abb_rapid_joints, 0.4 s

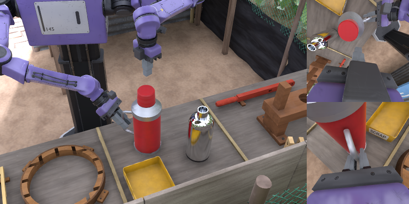R joints 77 -2 71 84 29 38 45, 452 239 108, 35 66 -67, 88 -47 0, 15. L joints 144 74 50 118 -34 -117 28, 419 330 339, 0 0 -100, -77 -63 0, 0. Torso joints 804. Camera 1413 300 1110, -73 4 -68, 6 100 -1
T_ROB_R: MoveAbsJ [77.3,-1.5,70.9,84.1,29.2,37.6,44.7], vmax, fine, tool0;
T_ROB_R: g_MoveTo 14.5;
T_ROB_L: MoveAbsJ [143.5,74.5,50.5,117.9,-33.7,-117.1,28.0], vmax, fine, tool0;
T_ROB_L: g_MoveTo 0.0;
Set_torso [803.8];

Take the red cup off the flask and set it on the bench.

T_ROB_R: MoveAbsJ [77.3,-1.5,70.9,84.1,29.4,37.4,44.5], vmax, fine, tool0;
T_ROB_R: g_MoveTo 0.0;
T_ROB_L: MoveAbsJ [142.3,72.2,50.6,115.8,-33.9,-115.4,26.5], vmax, fine, tool0;
